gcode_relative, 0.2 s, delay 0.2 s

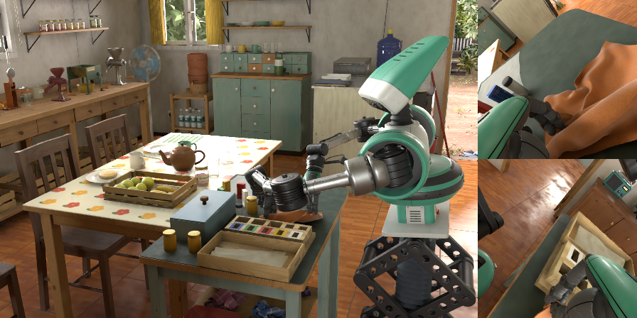R 331 -46 885, 1 -1 -100, -5 100 -1, 0, tips 11 44 122, 23 50 126, 6 60 123, -10 43 56, -22 42 51. L 508 -63 831, -1 0 -100, -3 100 0, 42, tips 15 -18 125, 24 -75 126, 6 -75 125, -10 -40 66, -22 -39 59. Base. Camera -79 1595 1594, 38 -88 -29, -92 -39 -2

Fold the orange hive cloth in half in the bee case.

T2 G91 G1 X0.0 Y0.0 Z0.0 A0.0 B0.0 C0.0 S26.1
T2 M100 (thumb) 0.1 -3.2 0.0
T2 M100 (index) 0.0 5.0 0.1
T2 M100 (middle) 0.0 3.5 0.0
